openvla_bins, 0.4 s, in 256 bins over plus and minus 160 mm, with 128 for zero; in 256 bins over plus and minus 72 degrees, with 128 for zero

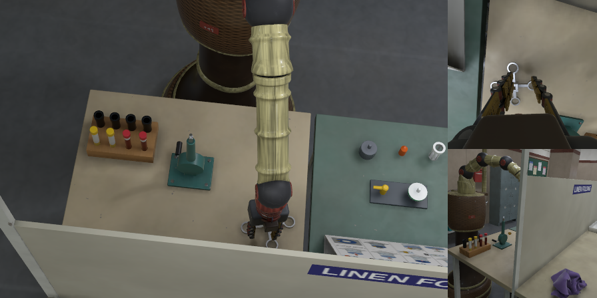R 101 215 1944, -4 43 90, -98 14 -11, 44. Camera 1908, 4 -43 -90

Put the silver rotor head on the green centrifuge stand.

142 102 138 128 129 128 85
